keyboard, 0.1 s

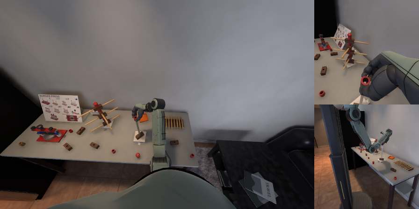R -163 651 489, -39 89 -23, -52 -1 85, 21, tips 19 35 148, 30 74 150, 8 76 150, -14 52 67. Base. Head 23 46. Camera 968, 0 72 70, 100 0 0

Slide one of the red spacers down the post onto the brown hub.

> f6 x15
